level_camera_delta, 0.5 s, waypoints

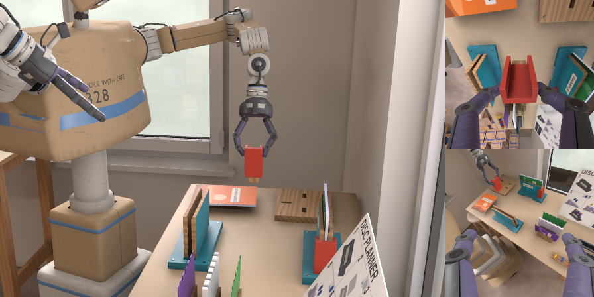R -256 235 1012, 62 67 41, 41 17 -90, 126, tips 0 -74 146, 0 74 147. L 86 470 1402, -5 94 -33, 99 0 -15, 42, tips 0 29 146, 0 -30 146. Base. Camera 1500, 0 31 95, 100 0 0

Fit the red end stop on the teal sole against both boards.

R499500499 L368496335499500501485t500475491i500537485 B500500500
